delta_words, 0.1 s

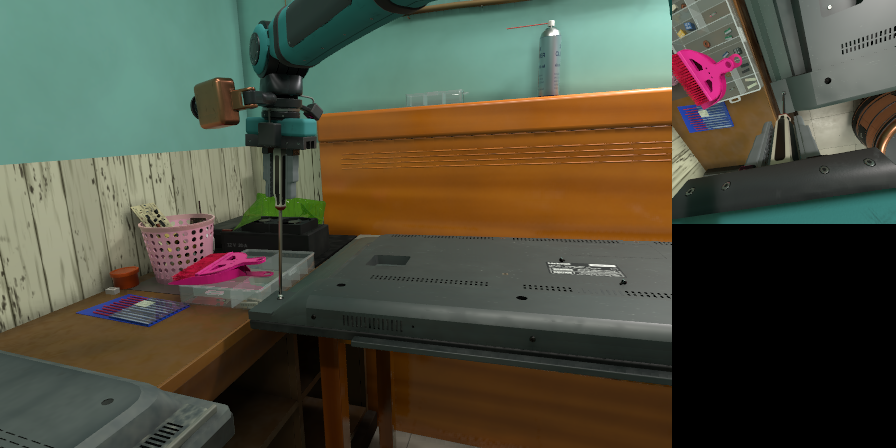R -100 87 740, -9 100 4, 91 10 -40, 28. Camera 320, -1 20 98, 100 5 0

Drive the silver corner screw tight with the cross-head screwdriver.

R left 15 down 3 away 7 tipnear 2 tipright 4 close 28
